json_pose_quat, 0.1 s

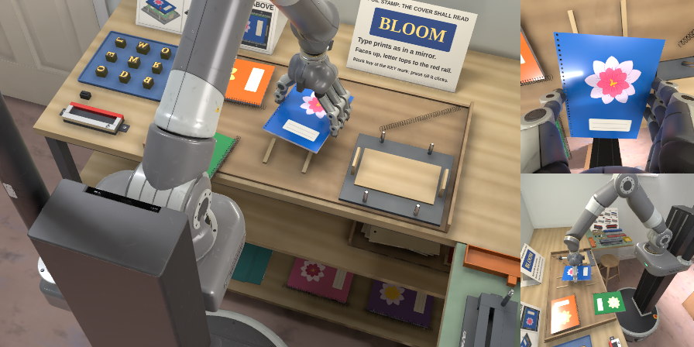R 590 -107 99, 0 -2 -100, -20 -98 2, 142, tips 0 -84 176, 30 81 179, 0 81 178, -30 81 179. Base. Camera -464 -345 1303, 56 20 -81, 32 -95 -1
{"arm": {"position": [0.590, -0.107, 0.099], "rotation": [0.008, 0.995, -0.101, 0.003], "gripper": 0.142, "thumb": [0.000, -0.084, 0.176], "index": [0.030, 0.081, 0.179], "middle": [0.000, 0.081, 0.178], "ring": [-0.030, 0.081, 0.179]}, "base": [0.000, 0.000, 0.000]}

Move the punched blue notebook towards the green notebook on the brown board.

{"arm": {"position": [0.555, -0.098, 0.099], "rotation": [0.006, 0.985, -0.175, -0.002], "gripper": 0.127, "thumb": [0.000, -0.056, 0.181], "index": [0.030, 0.067, 0.182], "middle": [0.000, 0.065, 0.181], "ring": [-0.030, 0.067, 0.182]}}
